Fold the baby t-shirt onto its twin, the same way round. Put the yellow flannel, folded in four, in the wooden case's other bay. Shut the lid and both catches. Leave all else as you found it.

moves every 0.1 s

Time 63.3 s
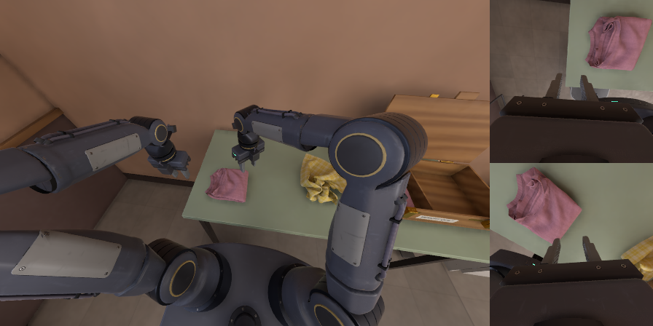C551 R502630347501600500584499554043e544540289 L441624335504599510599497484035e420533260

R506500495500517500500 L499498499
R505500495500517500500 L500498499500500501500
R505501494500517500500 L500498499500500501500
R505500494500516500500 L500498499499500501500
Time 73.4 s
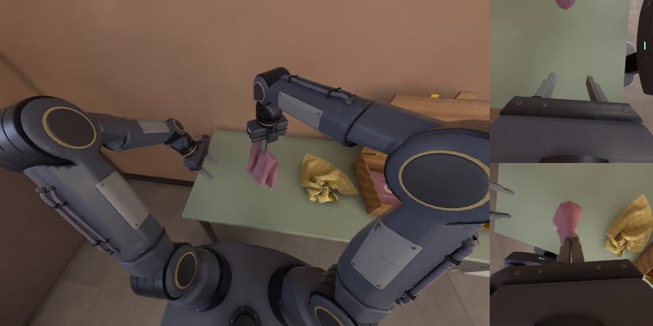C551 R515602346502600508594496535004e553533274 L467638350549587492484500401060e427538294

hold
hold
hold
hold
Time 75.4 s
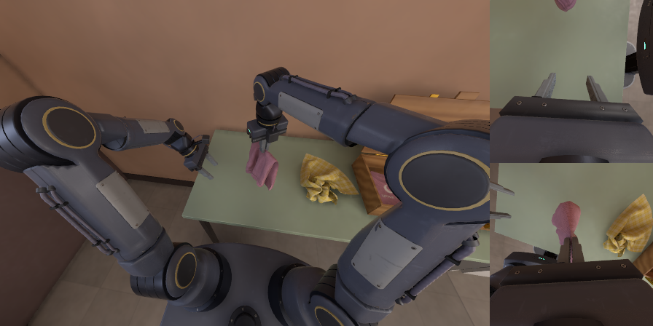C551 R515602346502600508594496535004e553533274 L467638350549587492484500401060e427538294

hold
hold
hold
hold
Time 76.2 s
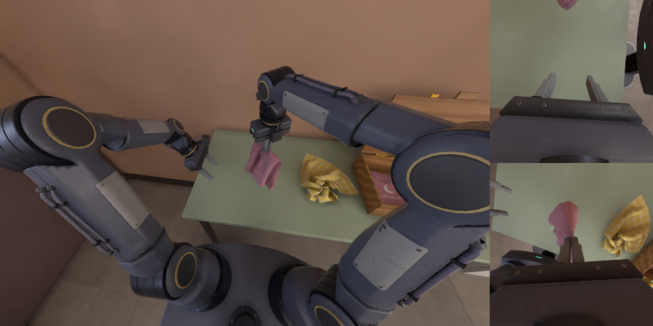C551 R519601346501600509592495538004e556532273 L467638350549587492484500401060e427538294

R535489498502491498500
R538489498502490498500
R539490498502490498500
R538490498502491498500
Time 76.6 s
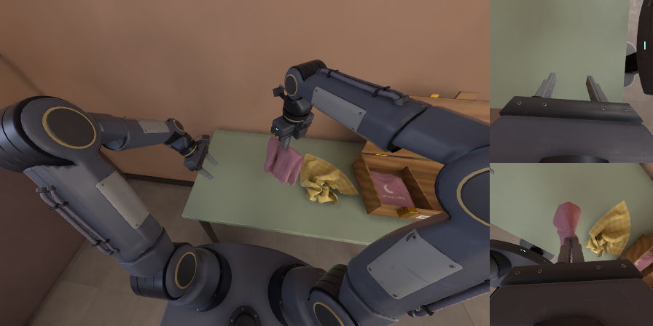C551 R535597346502599512586492551004e564531266 L467638350549587492484500401060e427538294

R538490499502491498500
R539490499502490498500
R538491500502490498500
R539492500502490498500
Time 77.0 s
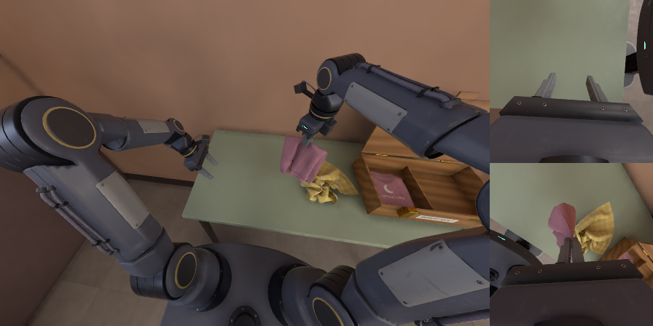C551 R551593345503599515577488562004e570531261 L467638350549587492484500401060e427538294

R538493500502490498500
R538495500502491498500
R538496501503491498500
R538496501502491498500
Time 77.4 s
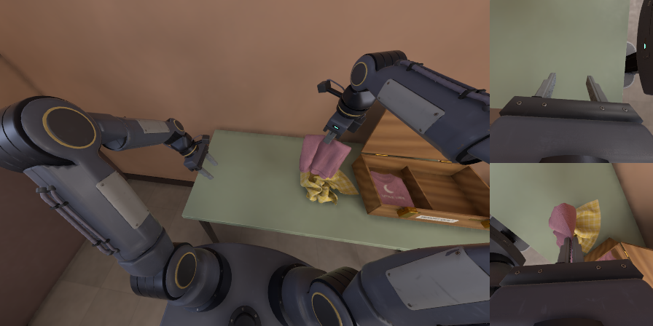C551 R568591346503598519567484572004e574532256 L467638350549587492484500401060e427538294

R538497501502491498500
R538498502502492498500
R540498502502492498500
R540498502501493497500
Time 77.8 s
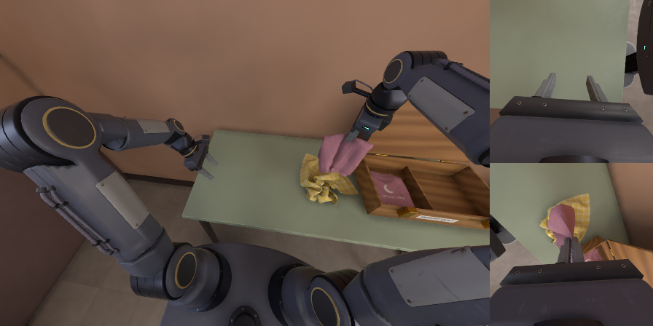C551 R585590347503598522557480580004e577532255 L467638350549587492484500401060e427538294

R540498503501493497500
R539498504502493498500
R540499504502493498500
R540499504501493498500
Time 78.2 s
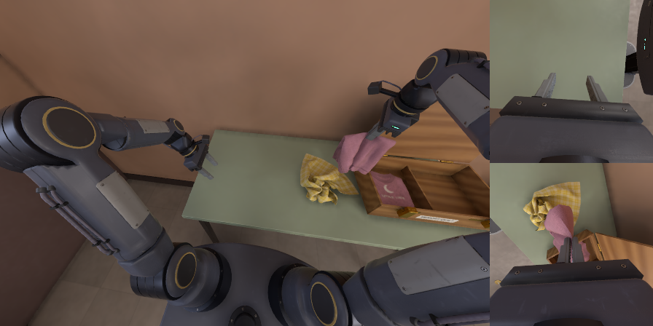C551 R603590348504597524548477585004e579534259 L466638350549587492484500401060e427538294

R539498505501492497500
R539498505502492497500
R538499504502493498500
R536499504502493498500
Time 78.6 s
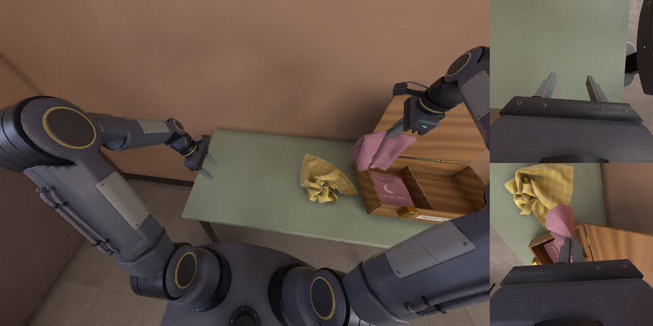C551 R620589350504596526537474589004e582537265 L466638350549587492484500401060e427538294

R535499504501493497500
R533499504501493497500
R533499504502493498500
R531500503501495498500
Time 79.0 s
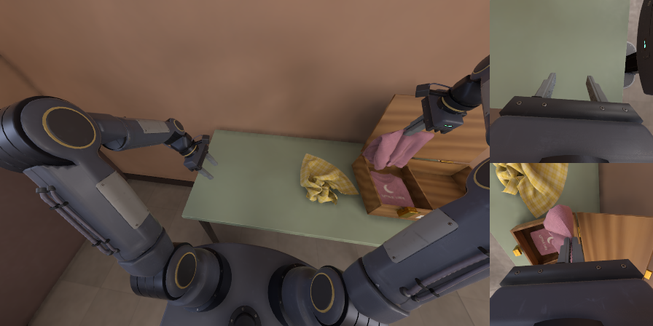C551 R636589352504596528526472592004e588542272 L466638350549587492484500401060e427538294

R530501502501496498500
R528503503501496499500
R528504503501496499500
R527506503501497498500
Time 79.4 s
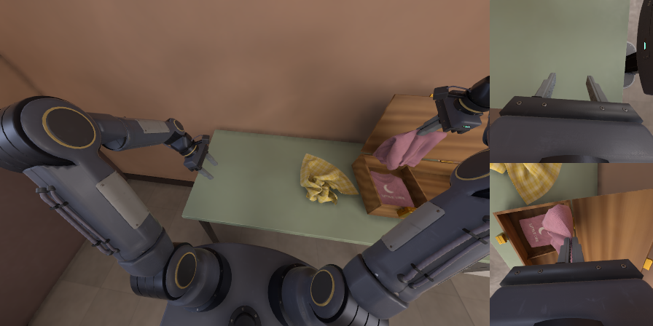C551 R649591353504596529520470593004e595549279 L466638350549587492484500401060e427538294

R525506502501497498500
R519504502500497499500
R513503501500498499500
R506502500
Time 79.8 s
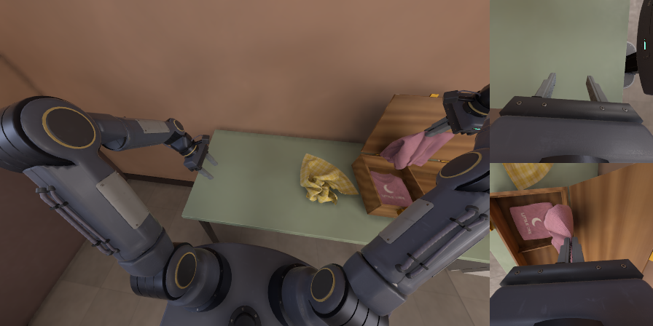C551 R657594354505595530516470594004e600557284 L466638350549587492484500401060e427538294

R502499499
hold
hold
hold
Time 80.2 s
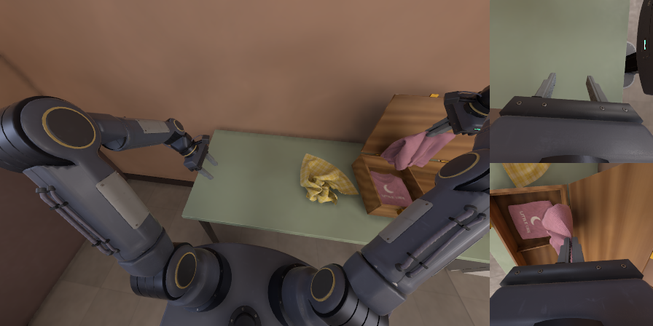C551 R658594354505595530516470594004e601558284 L466638350549587492484500401060e427538294

hold
R498499499
hold
R498499499
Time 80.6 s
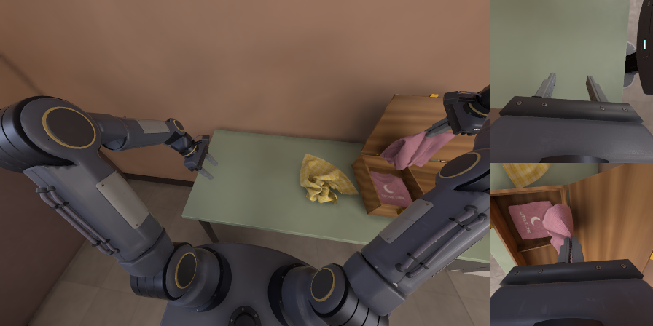C551 R658594354505595530516470594004e600557284 L466638350549587492484500401060e427538294

hold
hold
hold
hold
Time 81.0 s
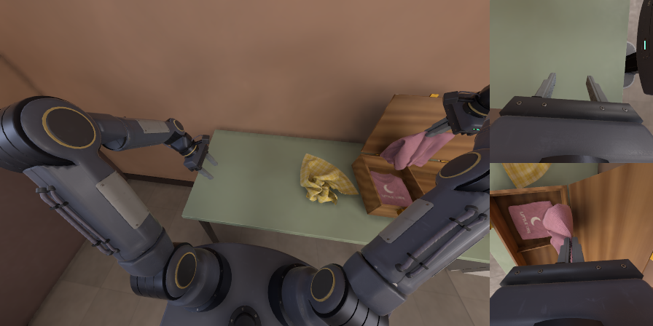C551 R658594354505595530516470594004e600557284 L466638350549587492484500401060e427538294

hold
hold
hold
hold
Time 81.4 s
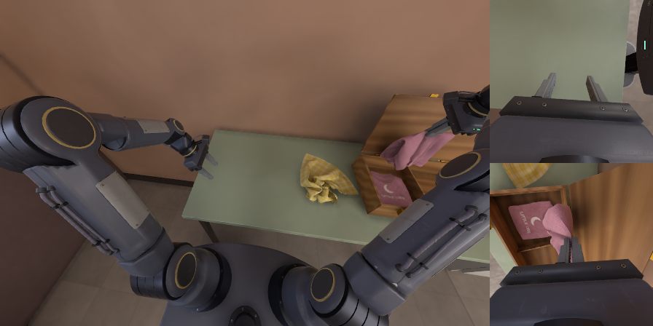C551 R658594354505595530516470594004e600557284 L466638350549587492484500401060e427538294

hold
hold
hold
hold
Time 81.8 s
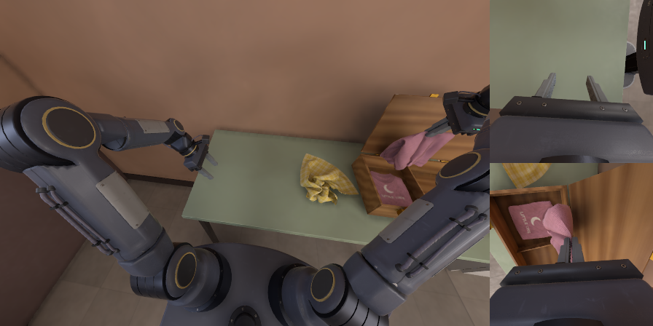C551 R658594354505595530516470594004e600557284 L466638350549587492484500401060e427538294

hold
R499504499501499500500
R499511498502499500500
R499517498504500499500
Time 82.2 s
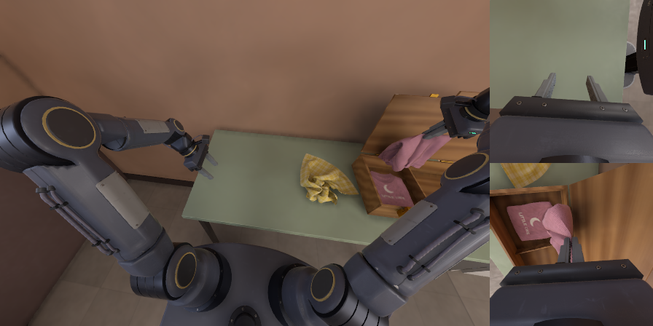C551 R658597354505595532516468593004e600555282 L466638350549587492484500401060e427538294

R500520499505500499500e494488488
R499520499506499499500
R499518500508499499500
R499515500510500498500
